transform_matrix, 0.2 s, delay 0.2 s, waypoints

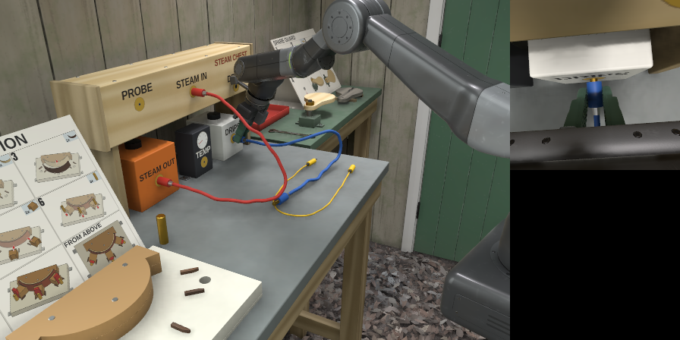R 890 -94 63, 43 13 -89, 28 -96 0, 19. Base. Camera -48 718 497, 67 -62 -40, -69 -72 -3
matrix: 0.857 0.285 0.430 0.890 0.253 -0.959 0.130 -0.094 0.449 -0.002 -0.894 0.063; gripper: 0.019
base: 0.000 0.000 0.000

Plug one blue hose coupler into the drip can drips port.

matrix: 0.853 0.284 0.439 0.904 0.254 -0.959 0.127 -0.090 0.457 0.003 -0.890 0.064; gripper: 0.000
